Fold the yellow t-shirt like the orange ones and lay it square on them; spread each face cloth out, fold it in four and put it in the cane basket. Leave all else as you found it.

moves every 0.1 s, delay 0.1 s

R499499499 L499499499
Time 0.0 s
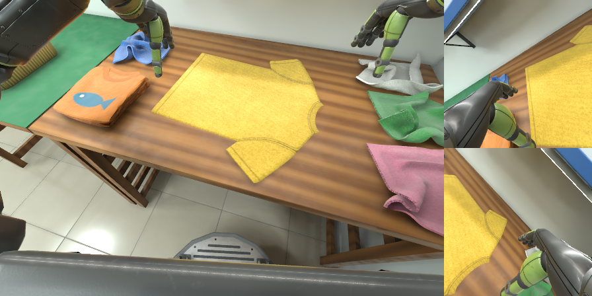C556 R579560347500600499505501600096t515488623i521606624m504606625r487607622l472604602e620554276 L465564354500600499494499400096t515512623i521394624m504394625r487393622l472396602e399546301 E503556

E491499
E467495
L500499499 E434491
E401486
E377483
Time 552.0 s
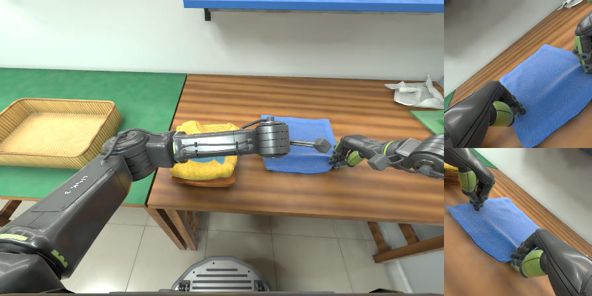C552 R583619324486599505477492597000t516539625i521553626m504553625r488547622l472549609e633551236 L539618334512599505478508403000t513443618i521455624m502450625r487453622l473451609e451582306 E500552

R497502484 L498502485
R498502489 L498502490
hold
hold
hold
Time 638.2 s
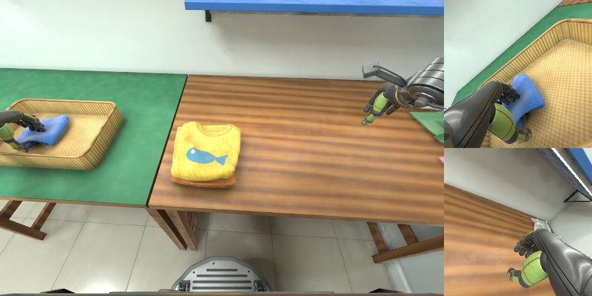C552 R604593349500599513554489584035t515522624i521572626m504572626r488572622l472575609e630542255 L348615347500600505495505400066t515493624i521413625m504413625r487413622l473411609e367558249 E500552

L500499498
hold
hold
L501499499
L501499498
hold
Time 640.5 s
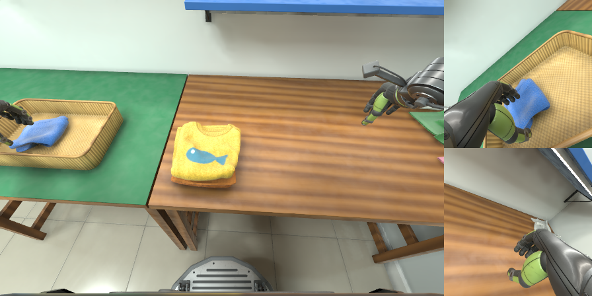C552 R604593349500599513554489583035t515522624i521572626m504572626r488572622l472575609e630542255 L348602344500600501495501400066t515493624i521413625m504413625r487413622l473411609e367555248 E500552

L501481500501500499500
L500481501502500500500
L500481501502500500500
L501481502503500500500
L501481502504500500500
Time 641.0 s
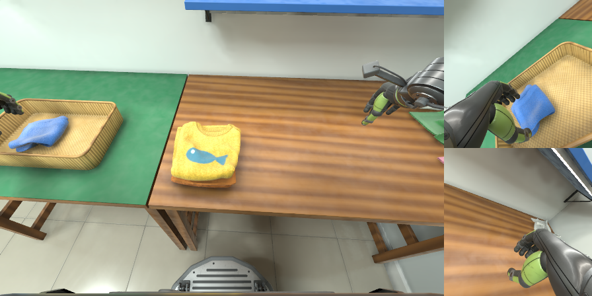C552 R604593349500599513554489584035t515522624i521572626m504572626r488572622l472575609e630542255 L348593345500600503495503400066t515493624i521413625m504413625r487413622l473411609e367554248 E500552

L501483502504500500500
L501485502504500500500
L500488502503500500500
L500491501502500499500
hold
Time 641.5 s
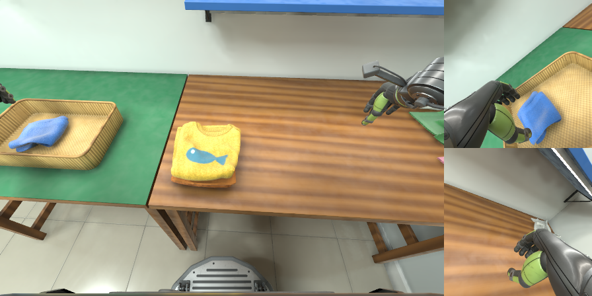C552 R604593349500599513554489584035t515522624i521572626m504572626r488572622l472575609e630542255 L348586347500600510495510401066t515493624i521413625m504413625r487413622l473411609e367553248 E500552

L501498500501500500500
hold
hold
L501499500500497500500t500495500i500505500m500505500r500505500l500506501
L503500501500492500500l500507501
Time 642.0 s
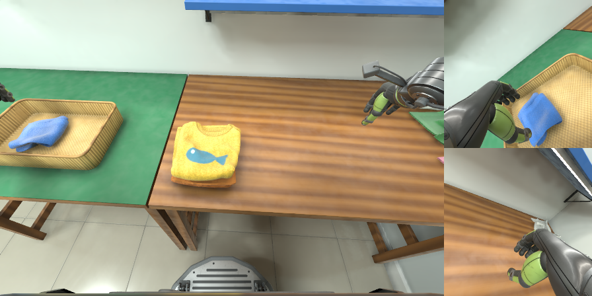C552 R604593349500599513554489584035t515522624i521572626m504572626r488572622l472575609e630542255 L348585347501599511497511401064t515493624i521414625m504414625r487414622l473412609e367553248 E500552

L505500502500487500500i500505500m500505500r500505500l500506500
L506500504501484500500t500496500i500504500m500504500r500504500
L506501504501483501500t501491500i500505500m500502500
L506502504501482501500t500497500i500502500m500502500
L506503504501482500500t501489499i500507500m500504500
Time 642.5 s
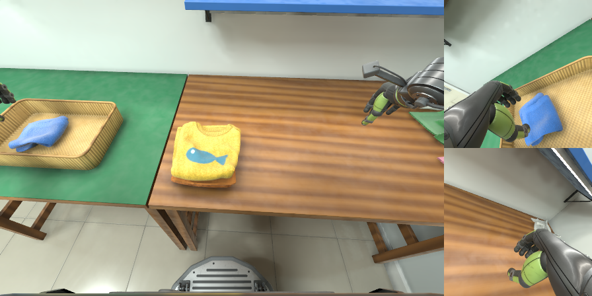C552 R604593349500599513554489583035t515522624i521572626m504572626r488572622l472575609e630542255 L350586349497599511522512403049t515484624i521421625m504420625r487420622l473418609e366553246 E500552

L506504504501482500500t500502500i500499500m500501500
L505504505501482500500
L505505505501482500500e501499510
L505505504500482500500i500499500
L505505504500482500500
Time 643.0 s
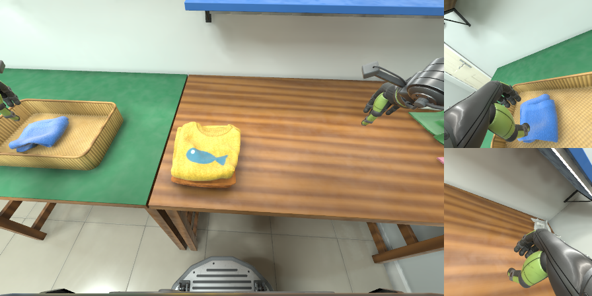C552 R604593349500599513554489583035t515522624i521572626m504572626r488572622l472575609e630542255 L353590352493599511553513416049t515485624i521421625m504421625r487420622l473418609e367554249 E500552

L505506504500482501500
L504506504501482501500
L504506504501482500500
L504507504500482500500
L504508504500483500500e507502520
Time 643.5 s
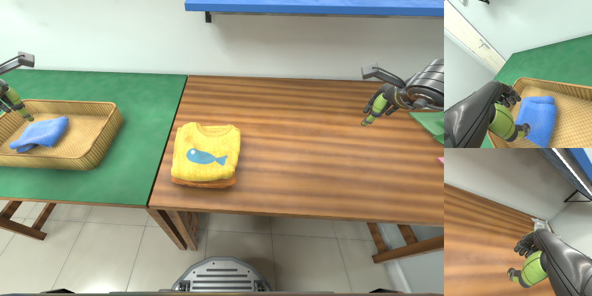C552 R604593349500599513554489584035t515522624i521572626m504572626r488572622l472575609e630542255 L355594354489599509578514439049t515485624i521421625m504421625r487420622l473418609e369556257 E500552

L504510504500483500500e508502520
L504511504500482500500e510504523
L503514503500482500500
L503516503500482500500
L503516503500483500500
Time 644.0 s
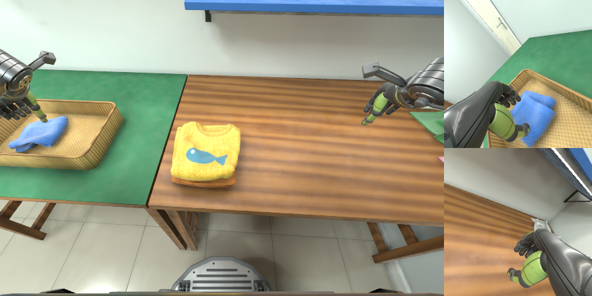C552 R604593349500599513554489583035t515522624i521572626m504572626r488572622l472575609e630542255 L356600356487599505594514468049t515485624i521421625m504421625r487420622l473418609e374558268 E500552

L503514503500485500500
L502512502500486500500
L501510502500489500500
L501506501500493500500
L501502500
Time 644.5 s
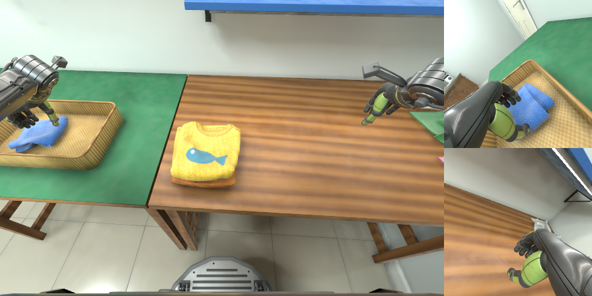C552 R604593349500599513554489583035t515522624i521572626m504572626r488572622l472575609e630542255 L357608358486599501599514493049t515485624i521421625m504421625r487420622l473418609e380561278 E500552

hold
L500499499
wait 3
L499499499
hold
hold
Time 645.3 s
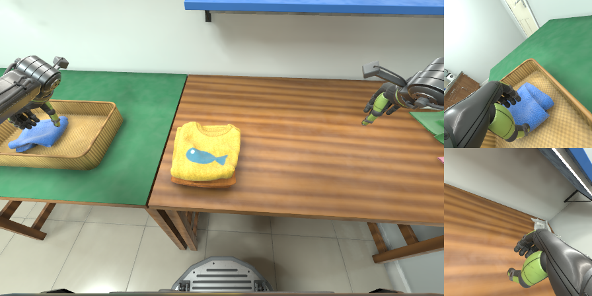C552 R604593349500599513554489583035t515522624i521572626m504572626r488572622l472575609e630542255 L357608358486599501599514494049t515485624i521421625m504421625r487420622l473418609e381562279 E500552

hold
L501500499
L502502499
L504504499
L505505498
L504504498
L503503498
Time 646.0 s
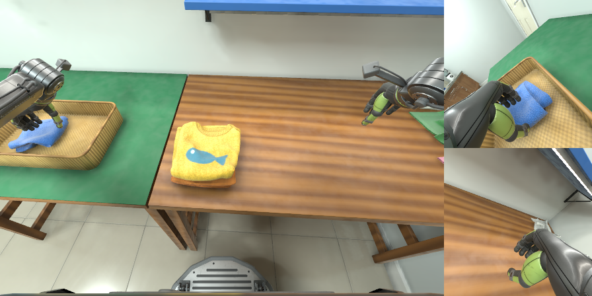C552 R604593349500599513554490584035t515522624i521572626m504572626r488572622l472575609e630542255 L359610358486599501599514494049t515485624i521421625m504421625r487420622l473418609e381563279 E500552

L503503499
L502502499
L501500499
hold
hold
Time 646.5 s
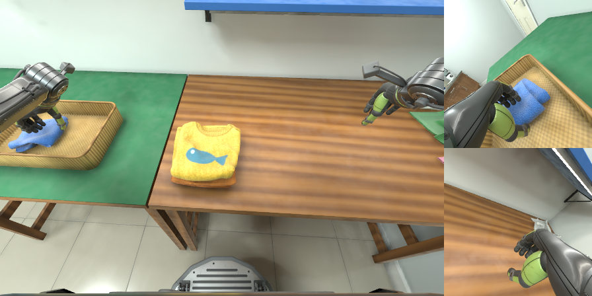C552 R604593349500599513554489584035t515522624i521572626m504572626r488572622l472575609e630542255 L360612357486599501599514494049t515485624i521421625m504421625r487420622l473418609e381563279 E500552

L500501499
L500504499
L500507500
L500508500
L500508499
L500507499
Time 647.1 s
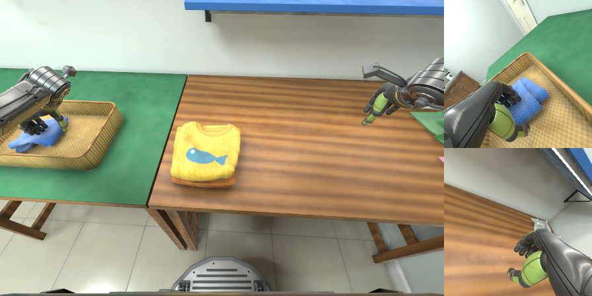C552 R604593349500599513554490584035t515522624i521572626m504572626r488572622l472575609e630542255 L360615357486599501599514494049t515485624i521421625m504421625r487420622l473418609e382565279 E500552

L500506499
hold
L500500499
L500500499
L500501499m499499501
L500502499
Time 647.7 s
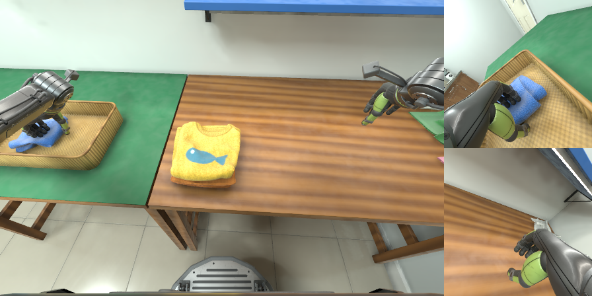C552 R603593349500599513554489583035t515522624i521572626m504572626r488572622l472575609e630542255 L360617357486599501599514494049t515485624i521421625m504421625r487420622l473418609e382566279 E500552

hold
Lm500499500
hold
L500502499
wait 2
Li501500500
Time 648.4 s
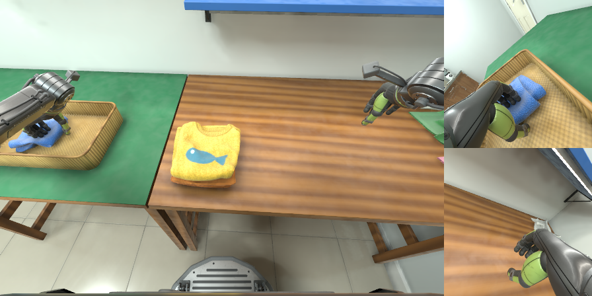C552 R603593349500599513554490584035t515522624i521572626m504572626r488572622l472575609e629542255 L360618358485599501599515494050t515485624i521420625m504421625r487420622l473418609e382566279 E500552

hold
Lr501500500
L499501499t500495500i500505500m500505500r500505500l500506500
L498501499
L498501499t500495500i500505500m500505500r500505500l500506500
L499501499t500496500i500505500m500505500r500505500l500505500
L499501499t500496500i500505500m500505500r500505500l500505500
L499501499t500496500i500505500m500505500r500505500l500505500
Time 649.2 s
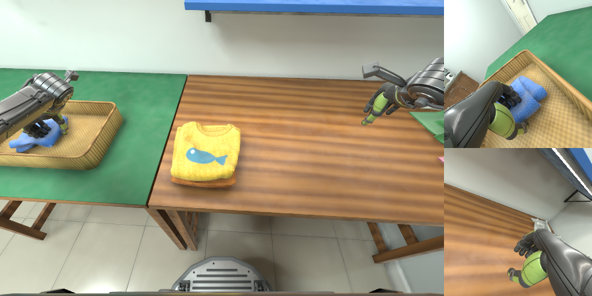C552 R603593349500599513554490584035t515522624i521572626m504572626r488572622l472575609e630542255 L359617358485599501599515494039t515479625i521425625m504426625r487426622l473426609e382566279 E500552

L499501499t499496500i500505500m500505500r500505500l500505500
L498502499t499496500i500506500m500505500r500505500l500505500
Lt500495500i500506500m500505500r500506500l500505500
L499501499t500495500i500506500m500505500r500506500l500505500
L499502499t500495500i500507500m500505500r500506500l500505500
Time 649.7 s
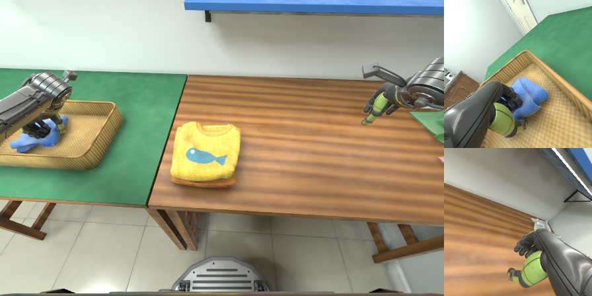C552 R603593349500599513554489584035t515522624i521572626m504572626r488572622l472575609e629542255 L358617358485599501599515494027t515473625i521431626m504431625r487433622l472434609e382566279 E500552

L499502499t500495500i500507500m500505500r500506500l500505500
L499502499t500495500i500508500m500506500r500506500l500505500
L499502500t500494500i500509499m500506500r500506499l500505500
L499502500t500493499i500510498m500506499r500507499l500505500
L499502499t500492499i500510499m500507499r500506499l500505500
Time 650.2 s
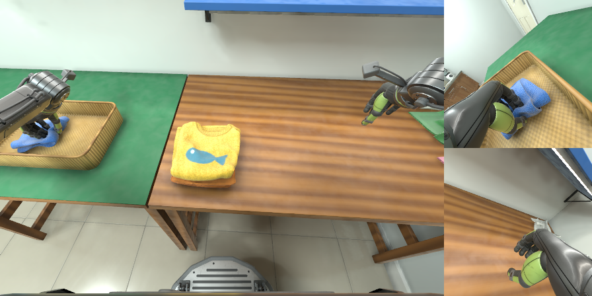C552 R603593349500599513554489583035t515522624i521572626m504572626r488572622l472575609e629542255 L357617358485599501599515494016t516469626i521440626m504437626r487442622l472443609e382566279 E500552

Lt499497499i500503499m500507499r500506500l500505500
Lr500505500l500505500
Lm500507499r500505500l500505500
Lt500495499i500503499m500502499l500502500
Lt501480494i499511497m500505497r501501499l501497500
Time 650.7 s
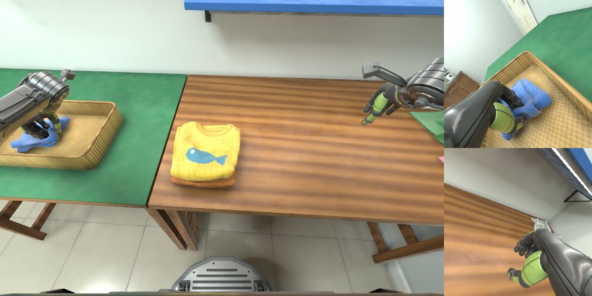C552 R603593349500599513554490583035t515522624i521572626m504572626r488572622l472575609e629542255 L357617358486599501599514494013t515470625i521441626m504442627r487448622l472450609e382565279 E500552

Lt503465486i499518493m501509495
L500502499t505456477i498524489m501513494
Lt505460478r500501500
Ll500501500
Li497524489m500513494r500502500
Lm500514494
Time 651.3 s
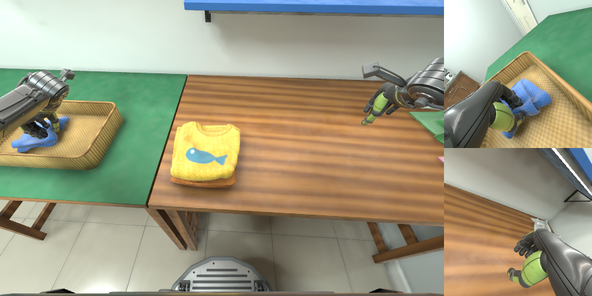C552 R603593349500599513554490584035t515522624i521572626m504572626r488572622l472575609e629542255 L357617358486599501599514494005t516462624i522443626m504442626r488448622l473447609e381565279 E500552

L499498499500500500500t505462479l500501500
L499496498500500501500i498525489r500502499
L498493498500499502500t505461478l500501500
L497486498500499502500i498526488m502514493r500502500l500501500
L497481497500500503500r500502500l500501500
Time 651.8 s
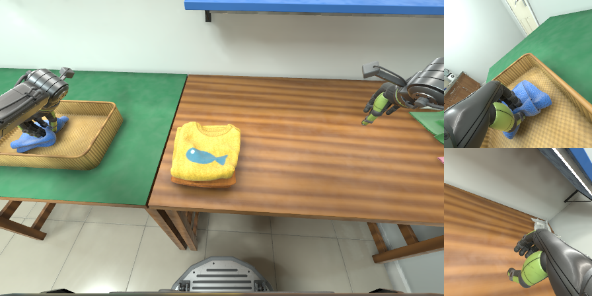C552 R604593349500599512554490584035t515522624i521572626m504572626r488572622l472575609e630542255 L356614357484599501599516495004t515462624i520443626m503442626r487450622l473448609e382565279 E500552

L496479497500500503500
L495480497500500503500
L495480498500500503500
L495481499500500503500
L494481498500500503500
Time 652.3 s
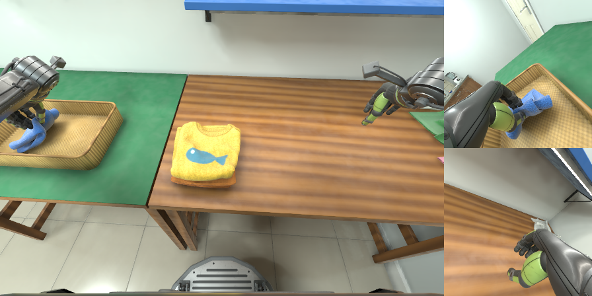C552 R604593349500599513554489583035t515522624i521572626m504572626r488572622l472575609e630542255 L354604357478598501597522495004t516462624i522443626m505442626r487451622l472449609e380562278 E500552

L493481498501500503500
L493481498501500503500
L493482498500500503500
L493482498500500503500
R500499499 L492483498500500503500
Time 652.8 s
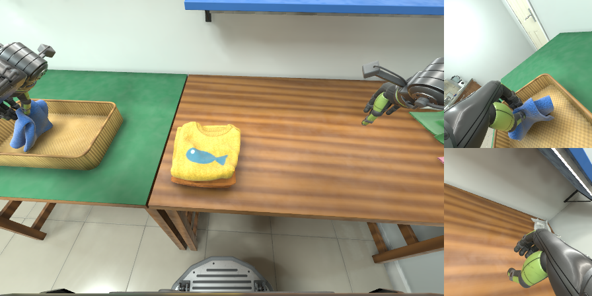C552 R604593349500599513554489583035t515522624i521572626m504572626r488572622l472575609e630542255 L350594356473596501596527495004t516462624i522443626m505442626r487451622l472449609e380559277 E500552

L492484499
L494487499500500502500m500515493
L496490499
L498494499
Lt505461478
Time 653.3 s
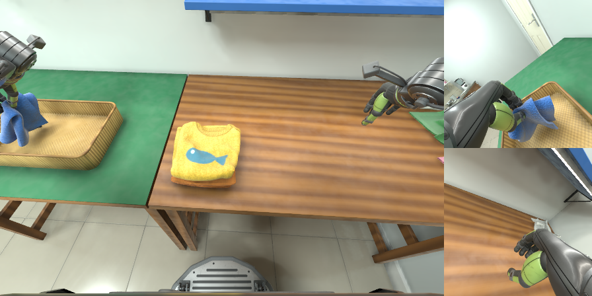C552 R603593349500599513554489584035t515522624i521572626m504572626r488572622l472575609e630542255 L346588356469595501595531495004t516461624i522442626m504442627r487451622l472449609e379557277 E500552

L500498499
Ll500501500
hold
Lr500501500
hold
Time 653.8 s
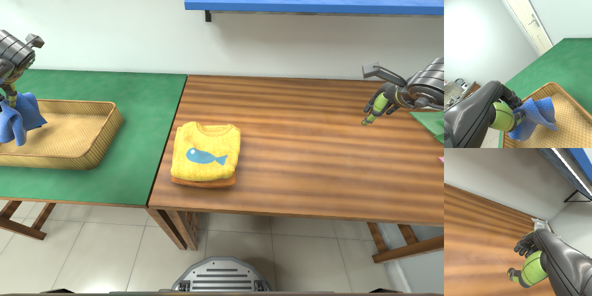C552 R603593349500599513554489584035t515522624i521572626m504572626r488572622l472575609e630542255 L346588356469595501595531495004t516461624i522442626m504442627r487451622l472450609e379557277 E500552

hold
hold
hold
L500499499
hold
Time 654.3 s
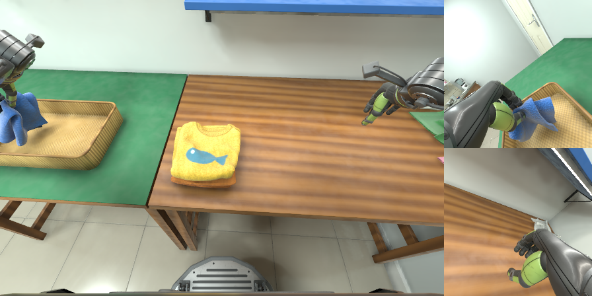C552 R603593349500599513554489584035t515522624i521572626m504572626r488572622l472575609e630542255 L346588356469595501595531495004t516461624i522442626m504442627r487451622l472450609e379557277 E500552

hold
hold
hold
hold
hold
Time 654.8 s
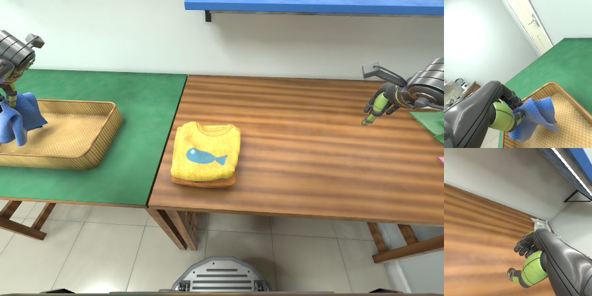C552 R603593349500599513554489584035t515522624i521572626m504572626r488572622l472575609e630542255 L346588356469595501595531495004t516461624i522442626m504442627r487451622l472450609e379557277 E500552

hold
hold
L495499499500500501500
L490499498e499498499
L487501497501500502500e497497496
L487502498501500502500
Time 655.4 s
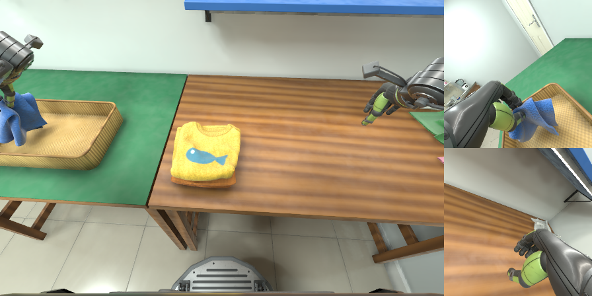C552 R603593349500599513554489584035t515522624i521572626m504572626r488572622l472575609e630542255 L344588356469595501595531495004t516461624i522442626m504442627r487451622l472450609e379556277 E500552

L492505498501500503500
L499506499501500503500
L506510499500500503500
L510512499
L511511498500500502500
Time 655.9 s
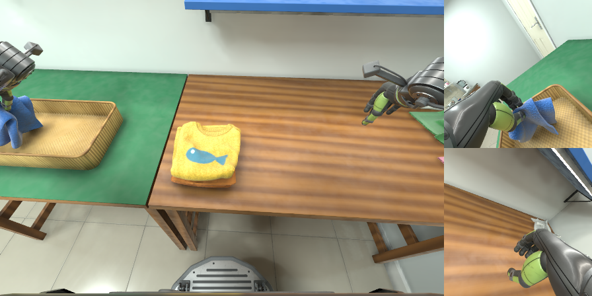C552 R604592349500599513554489583035t515522624i521572626m504572626r488572622l472575609e630542255 L341591356464593502593536495004t516461624i522442627m504442627r487451622l472450609e378557276 E500552

L512508498
L513506499i497527487
L514505499
L515504499
L516503498
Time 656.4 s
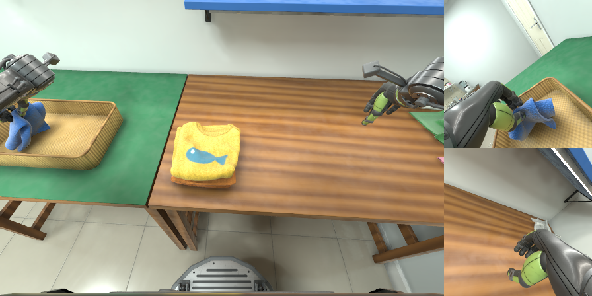C552 R603592349500599513554489584035t515522624i521572626m504572626r488572622l472575609e630542255 L348596355462593502592538495004t517461624i523442627m504442627r487451622l472450609e379560276 E500552

L515504498
L514505498
L513506499500500499500
L513506499
L513507498500500498500
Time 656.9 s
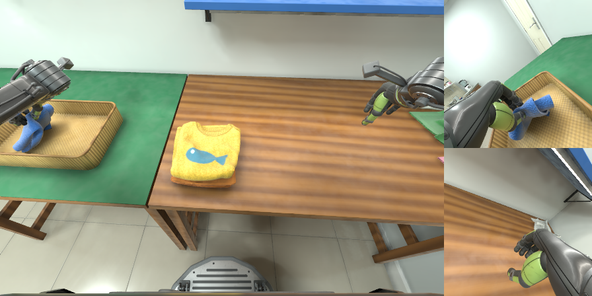C552 R603592349500599513554489584035t515522624i521572626m504572626r488572622l472575609e630542255 L356599355463593502593538495004t517461624i523442627m504442627r487451622l472450609e380561277 E500552

L512508499
L511509499499500498500
L511509499499500498500
L510509498500500498500
L509510498500500498500e502501503
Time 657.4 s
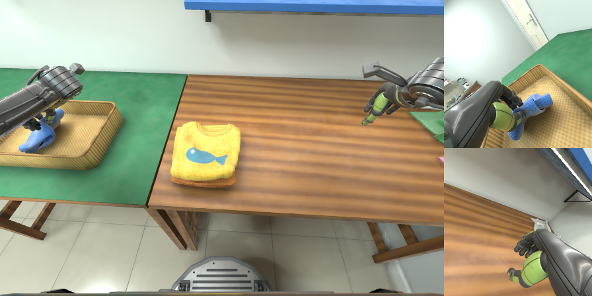C552 R603592349500599513554489584035t515522624i521572626m504572626r488572622l472575609e630542255 L362604354465594502594535495004t517461624i523442627m504442627r487451622l472450609e381564278 E500552

L509511499500500497500
L509510499500500497500
L508510499500500497500
L506509499500500497500
L504507499500500497500
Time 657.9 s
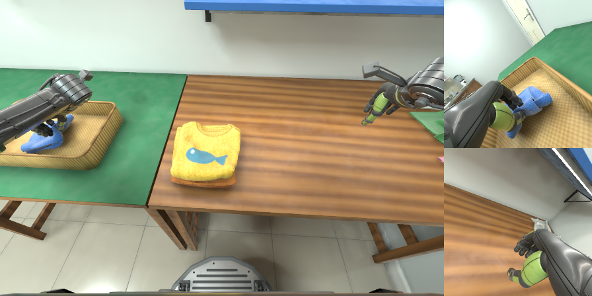C552 R603593349500599513554490584035t515522624i521572626m504572626r488572622l472575609e630542255 L367611354470595501595530495004t517461624i523442626m504443627r487451622l472450609e382565279 E500552

L503504499m501515493
hold
hold
L500499499
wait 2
L500500499500500497500
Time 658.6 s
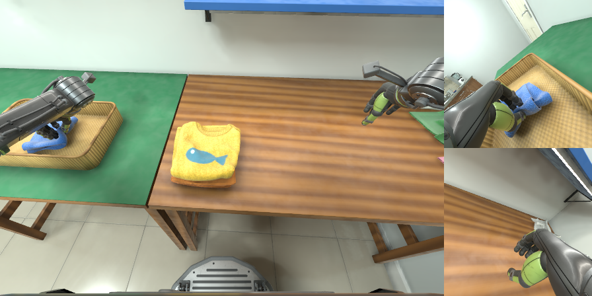C552 R603593349500599513554490583035t515522624i521572626m504572626r488572622l472575609e630542255 L369613354472596501596528495003t517461624i523443626m503443627r487451622l472450609e382566279 E500552

L500500499500500495500
L500501499500501494500t504460478
L501501499500501493500
L501501499500500493500r500501500
L501501499500500494500t504460477
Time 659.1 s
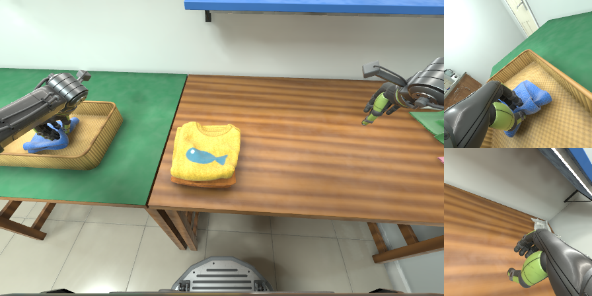C552 R603593349500599513554489584035t515522624i521572626m504572626r488572622l472575609e630542255 L369614354482598501598518495003t517461624i523443626m503443626r487452622l472450609e381566278 E500552

hold
hold
Lt504461478i496526488
Lt501475488i497514494m501504496r499491501l498492502
Lt499506499i498491499m501487499r498476502l497479503
Lt498526500i499480499m501475499r499467500l500466500
